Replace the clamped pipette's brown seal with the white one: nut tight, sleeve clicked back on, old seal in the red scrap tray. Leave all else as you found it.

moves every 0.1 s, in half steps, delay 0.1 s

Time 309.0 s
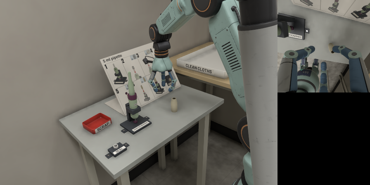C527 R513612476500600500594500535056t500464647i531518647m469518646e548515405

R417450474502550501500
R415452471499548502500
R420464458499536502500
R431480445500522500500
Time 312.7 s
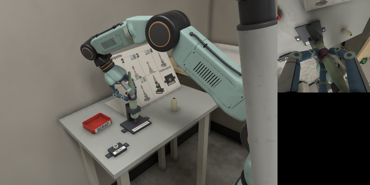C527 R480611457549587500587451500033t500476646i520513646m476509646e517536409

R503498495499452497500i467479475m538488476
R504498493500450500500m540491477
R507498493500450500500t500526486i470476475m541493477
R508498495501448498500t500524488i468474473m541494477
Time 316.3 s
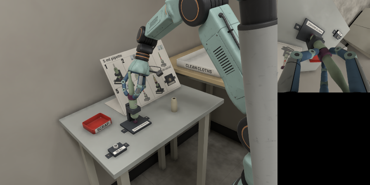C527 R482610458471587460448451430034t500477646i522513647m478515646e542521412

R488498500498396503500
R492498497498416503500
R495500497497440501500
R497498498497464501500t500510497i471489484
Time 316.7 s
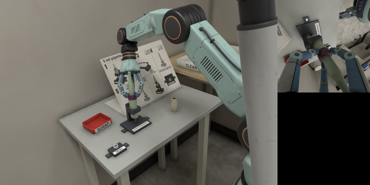C527 R481610458503587451504450413034t500477646i522513647m478515646e530535421

R498498496
Ri473490485
hold
Rt500508497i478491489m521491490
Rt500503499i491497497m509497497
Rt500499500i501500500m499501500
R499500497t500497500i502502500m498502500
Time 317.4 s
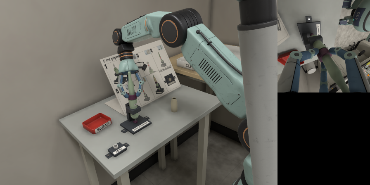C527 R481610458508587451513450414035t500476646i522513647m477514647e528538422

Rt500496500i504503500m496503500
Rt500493500i505504499m495504499
Rt500493501m497501500
Ri503501500
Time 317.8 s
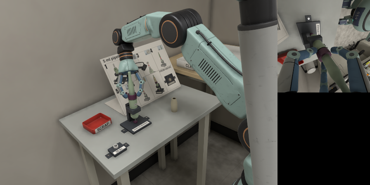C527 R481610458508586450514450415046t500470646i527516647m472517646e528538422

R500500500500502500500t500499500i501500500
R502500501500522500500
R504500500500546500500t500501500
R507500500500572500500
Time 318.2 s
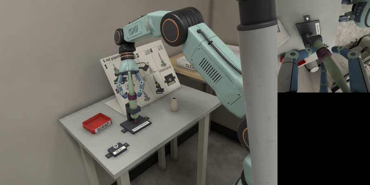C527 R481610458502586449503449414049t500467646i528517647m472516647e529537422

R508498498501594498500
R509498496501606498500
R509498494502610501500
R507498493502610501500
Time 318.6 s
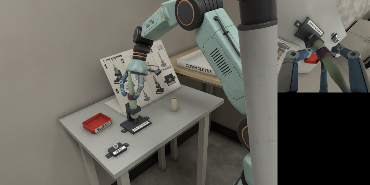C527 R481610458469586461445450433049t500468647i528516647m472516647e539524415

R505500492501610498500
R503500492501610498500
R501500491501608498500
R501500491501592498500
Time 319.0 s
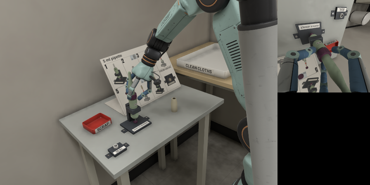C527 R482610457450587497413450496049t500468647i528516647m472516647e549511397

R499500494501574498500
R499500497500568500500
R498500496500562500500
R496500495500554500500
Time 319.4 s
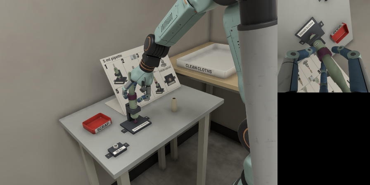C527 R482610456457587525425451544049t500468647i528516647m472516647e554506386

R497500498500548500500
R497500498500548500500
R497500498500548500500
R497500498500554500500
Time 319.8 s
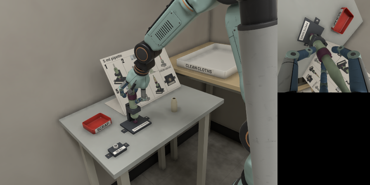C527 R481610456469587539446450568049t500468647i528516647m472516647e554506384

R496500500500562500500
R494498501501566498500
R494500501501576498500
R493500503500592500500
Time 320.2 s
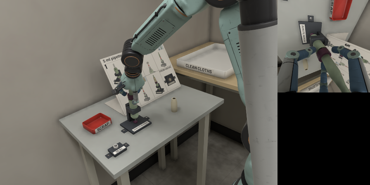C527 R481610456491587548483451585049t500468647i528516647m472516647e549507385

R491500504502606501500
R491500504503610499500
R492502505501612498500
R494502506501610498500
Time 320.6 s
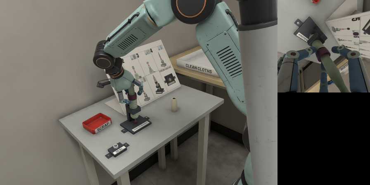C527 R480610456528587541549450571049t500468647i528516647m472516647e533516392

R496502507501608498500
R497500508500604500500
R500500507500592500500
R503500507501572498500
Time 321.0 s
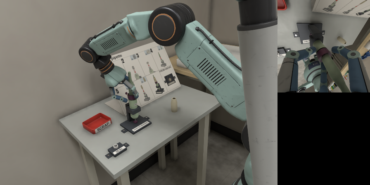C527 R480610457549587508586450514049t500468647i528516647m472516647e519531404

R502500504501546498500
R499500502500518500500
R500500500
R500500500500500500500
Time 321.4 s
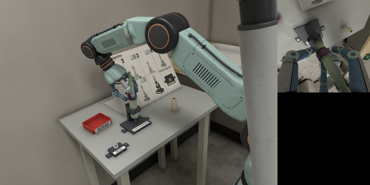C527 R480610457550587494586450490049t500468647i528516647m472516647e517538410

R500500500
hold
Rt500505500i496498500m504498500
hold
Rt500505500i496498500m504497500
Rt500501500i496497500m504497500
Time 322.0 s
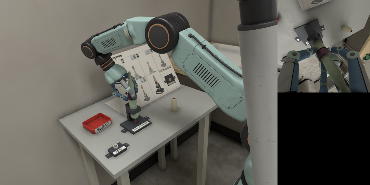C527 R480610457550587494586450490043t500471647i526515647m474515647e517538410

Ri496497500m504497500
Ri496497500m501500500
Rt500502499i499500499m502499499
Rt500506498i495498498m506497497
Rt500510497i490494496m512493495
Rt500514495i484491493m518490492
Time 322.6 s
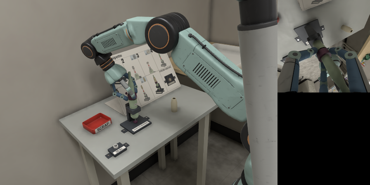C527 R480610457550587494586450490036t500473646i522512646m477513646e517538410

Ri484491492
Rt500513495
R500498500500488500500
R499498497500466500500t500511496i487493494m515492494
R501498494500442500500t500512496i486492494m517492493
R503498492500416500500i485492493m518491492
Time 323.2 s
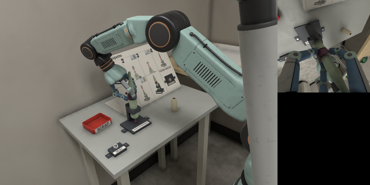C527 R480610457550587500587450500035t500474646i521512646m477512646e517536408

R505500489498398499500m519491491
R506500490499390497500
R508500491501388498500
R511500493500388500500
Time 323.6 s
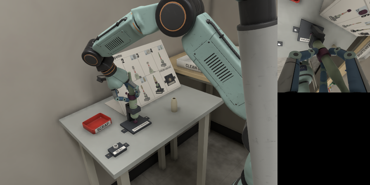C527 R480610457538587532566450556034t500475646i520512646m476513647e526522397

R512500496498386499500
R514500497498386499500
R512500500500400500500
R511500502502416501500
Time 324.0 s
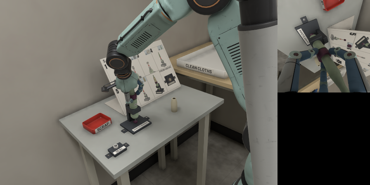C527 R480610456501587549502451587034t500475646i521512646m476513647e544510388

R508502503500434500500
R508500503500440500500
R507500504500444500500
R506500506503448499500t500509497i484492493m520490491
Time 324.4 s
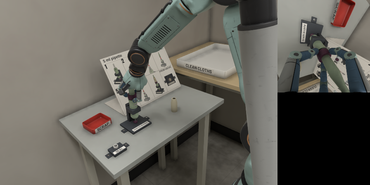C527 R481610456475587542456451575034t500476646i521513646m477513647e553506384

R506500506503452499500
R504500505500454500500
R503502507499450502500i483492492m519491491
R503502507499442502500
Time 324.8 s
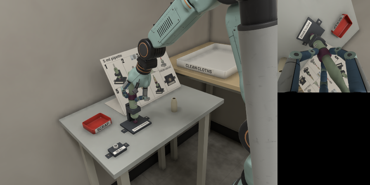C527 R482610456461587530431451554034t500476646i521513646m477514647e554506384

R502500508502434501500
R502500508501430503500
R499500509499416502500
R497500512499400502500
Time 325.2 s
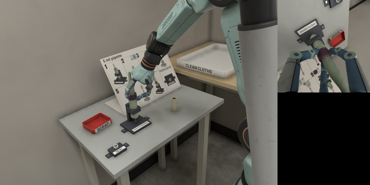C527 R482610456451587509415451516034t500476645i521513646m477514647e552508390

R495500511499390502500
R494500510499388502500
R492500509499390502500
R491502506499390502500i482493492m520492491
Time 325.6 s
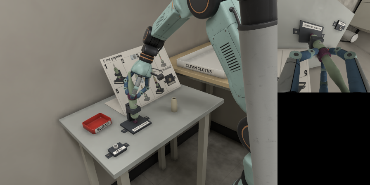C527 R482609457460587471429451450034t500475646i521513646m477513646e545517407

R491502504499394502500
R489500503497396501500
R490500501497416501500
R492502497497438501500
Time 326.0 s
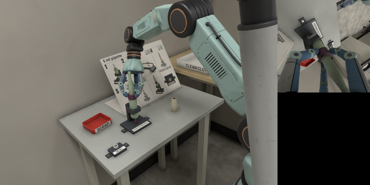C527 R481609458493587451487451414034t500476646i521513646m477513646e533532420

R495500497499464502500
hold
hold
Rt500507497i485494493m517494493
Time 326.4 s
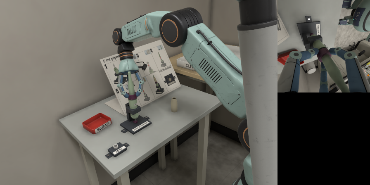C527 R481610458508587451514451414034t500476646i521513646m477513646e528537421

Rt500503499i493497498m507497498
R499500497498500499500t500499500i501500500m499500500
Rt500497500i502502500m498501500
Rt500496500i504503500m496503500
R498502499t500494501i506504500m496503500
Rt500494501i505502500m497502500
hold
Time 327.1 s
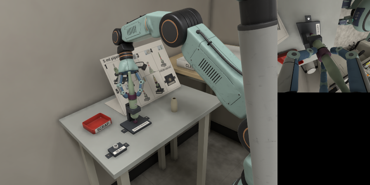C527 R481610458508587451514450414044t500470646i525516647m473516647e528538421

R500500500500502500500t500499500
R503500499500520500500
R504500500500544500500
R507498500500570500500
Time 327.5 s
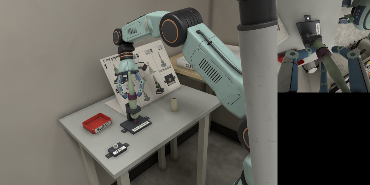C527 R481610458505587450508450414050t500467646i528517647m472516647e529537421

R508500498500590500500
R508498495500604500500
R508498495500608500500
R507498493503610499500
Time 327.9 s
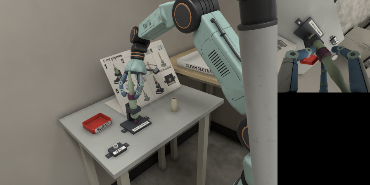C527 R481610457474586457454450427050t500467646i528517647m472516647e539525415

R505500492501608498500
R504500490501610498500
R503500492501608498500
R501500494501594498500
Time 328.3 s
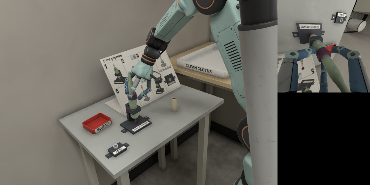C527 R481610457451587491415450486050t500467646i528517647m472516647e549511397

R499500494503574499500
R498500496501566498500
R498500496500560500500
R498500496500554500500
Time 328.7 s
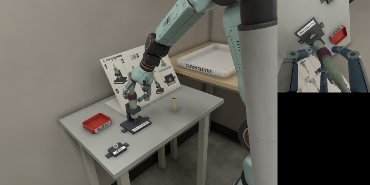C527 R482610456456587521421451537050t500467646i528517647m472516647e554506386

R497500498500548500500
R497500498500548500500
R497500498500548500500
R497500498500554500500
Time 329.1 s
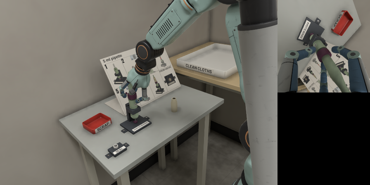C527 R481610456467587537441451564050t500467646i528517647m472516647e554506384

R496500500500562500500
R494498501502564501500
R494500501502572501500
R493500500500588500500
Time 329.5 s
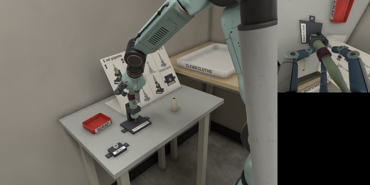C527 R481610456485587547475450583050t500467646i528517647m472516647e550507385

R492500502501604498500
R491502504501610498500
R492502505500612500500
R494500506500610500500
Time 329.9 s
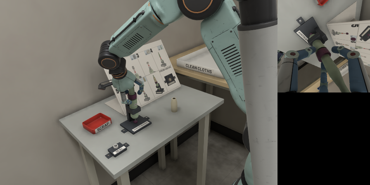C527 R480610456522587545538450578050t500467646i528517647m472516647e534515392

R496500507501608498500
R497502508501606498500
R499502509501596498500
R502500508501576498500
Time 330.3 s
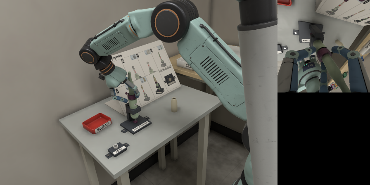C527 R480610456548587514583450525050t500467646i528516647m472516647e520530403

R502500504500552500500
R502500501500526500500
hold
hold
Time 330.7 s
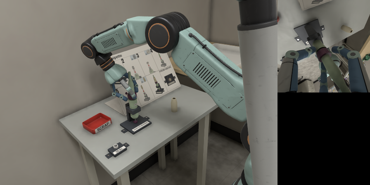C527 R480610457550587494586450490050t500467646i528516647m472516647e517538410

Rt500502500i498498500m502499500
Rt500505500i495497500m505497500
hold
Rt500504500i495497500m505497500
Rt500499500i495497500m505497500
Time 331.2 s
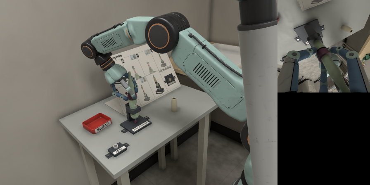C527 R480610457550587494586450490042t500471647i525514647m475514647e517538410

Rt500499500i495497500m501500500
Rt500503499i497498498m504498498
Rt500508498i491495496m509495496
Rt500513496i486492493m515491493
Rt500514495i483491492m518490492
hold
R498498499500482500500
